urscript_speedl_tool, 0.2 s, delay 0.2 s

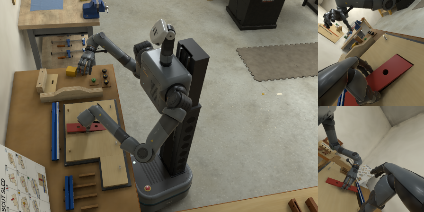R -327 1245 1429, -10 74 -66, -10 -67 -74, 96, tips 17 -13 122, 29 106 123, 6 107 125, -18 107 121. L -297 1411 1155, -10 99 2, 20 4 -98, 55, tips 17 -12 123, 27 -83 125, 6 -83 124, -14 -43 56. Base. Camera 1454, 6 72 69, 100 -8 0

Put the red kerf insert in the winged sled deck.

speedl(in_tool([0.000, 0.000, 0.000, 0.00, 0.00, 0.00]), a=5) # right
rq_move(0) # right
set_thumb([0.000, 0.000, 0.000]) # right
set_index([0.000, 0.000, 0.000]) # right
set_middle([0.000, 0.000, 0.000]) # right
set_ring([0.000, 0.000, 0.000]) # right
speedl(in_tool([-0.002, -0.001, -0.004, 0.00, 0.00, 0.00]), a=5) # left
rq_move(150) # left
set_thumb([0.000, 0.000, 0.000]) # left
set_index([0.000, 0.000, 0.000]) # left
set_middle([0.000, 0.000, 0.000]) # left
set_ring([0.000, 0.000, 0.000]) # left
set_base([0.000, 0.000, 0.00])
